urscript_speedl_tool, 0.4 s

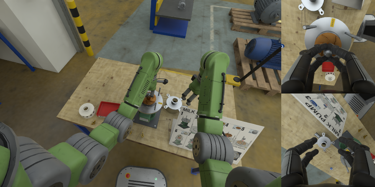R 273 595 371, 0 100 0, -88 0 -48, 54, tips 18 -35 147, 18 35 147, -18 35 146, -18 -35 147. L 48 648 433, 0 100 -1, -11 -1 -99, 0, tips 19 4 147, 18 -7 146, -18 -6 147, -18 5 147. Base. Head 6 56. Camera 1660, 0 83 56, 100 0 0

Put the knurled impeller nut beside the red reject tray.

speedl(in_tool([0.000, 0.000, 0.000, 0.00, 0.00, 0.00]), a=5) # right
rq_move(145) # right
set_thumb([0.000, 0.000, 0.000]) # right
set_index([0.000, 0.000, 0.000]) # right
set_middle([0.000, 0.000, 0.000]) # right
set_ring([0.000, 0.000, 0.000]) # right
speedl(in_tool([0.001, -0.002, -0.025, 0.00, 0.00, 0.00]), a=5) # left
rq_move(254) # left
set_thumb([0.000, 0.003, 0.003]) # left
set_index([0.000, -0.006, 0.003]) # left
set_middle([0.000, -0.005, 0.003]) # left
set_ring([0.000, 0.003, 0.003]) # left
set_base([0.000, 0.000, 0.000])
set_head([0.00, 0.00])
